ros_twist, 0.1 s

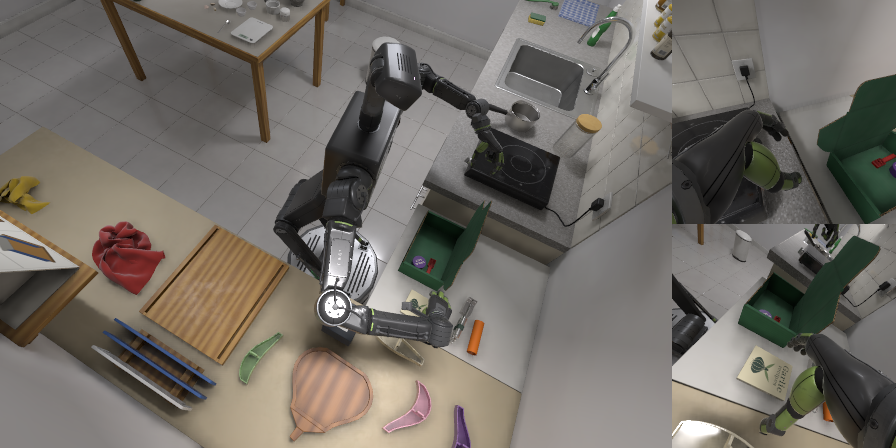R 395 -349 128, -8 5 -100, 22 97 3, 96, tips 15 -18 119, 21 114 119, 4 116 119, -12 116 116, -28 113 96. L 456 235 252, 3 -58 -81, -97 16 -15, 59, tips 15 -10 125, 24 -84 126, 7 -84 125, -10 -40 66, -22 -39 59. Base. Camera 141 -795 1240, -10 50 -86, 93 35 9

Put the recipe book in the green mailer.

right_twist: {linear: {x: -0.032, y: 0.031, z: -0.134}, angular: {x: -0.08, y: -0.08, z: 0.13}}
right_gripper: {position: 0.096}
right_thumb: {thumb_x: 0.000, thumb_y: 0.060, thumb_z: 0.021}
right_index: {index_x: -0.001, index_y: -0.042, index_z: 0.031}
right_middle: {middle_x: 0.000, middle_y: -0.032, middle_z: 0.012}
right_ring: {ring_x: 0.000, ring_y: 0.000, ring_z: 0.000}
right_little: {little_x: 0.000, little_y: 0.000, little_z: 0.000}
left_twist: {linear: {x: 0.000, y: 0.000, z: 0.000}, angular: {x: 0.00, y: 0.00, z: 0.00}}
left_gripper: {position: 0.059}
left_thumb: {thumb_x: 0.000, thumb_y: 0.000, thumb_z: 0.000}
left_index: {index_x: 0.000, index_y: 0.000, index_z: 0.000}
left_middle: {middle_x: 0.000, middle_y: 0.000, middle_z: 0.000}
left_ring: {ring_x: 0.000, ring_y: 0.000, ring_z: 0.000}
left_little: {little_x: 0.000, little_y: 0.000, little_z: 0.000}
cmd_vel: {linear: {x: 0.000, y: 0.000}, angular: {z: 0.00}}
